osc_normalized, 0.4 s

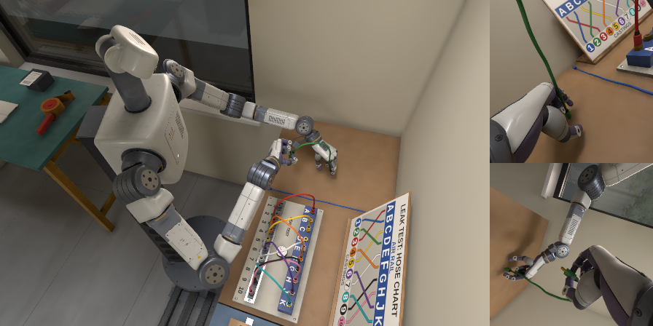R 519 40 264, 84 35 -42, -39 92 0, 2, tips 20 35 106, 18 57 108, 7 46 62, -10 43 56, -22 42 50. L 668 125 23, 11 -25 -96, -78 58 -24, 27, tips 15 -18 124, 15 -76 125, 7 -44 74, -10 -40 66, -21 -39 59. Base. Camera 444 -677 1203, -9 58 -81, 100 4 -8

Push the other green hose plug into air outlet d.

[-0.098, -0.046, 0.000, 0.000, 0.000, 0.000, 1.00, 0.000, 0.000, 0.000, 0.000, 0.000, 0.000, 0.000, 0.000, 0.000, 0.000, 0.000, 0.000, 0.000, 0.000, 0.000, 0.048, 0.003, 0.026, 0.000, 0.000, 0.000, 0.45, 0.000, 0.000, 0.000, 0.000, 0.000, 0.000, 0.000, 0.000, 0.000, 0.000, 0.000, 0.000, 0.000, 0.000, 0.000, 0.000, 0.000, 0.000]
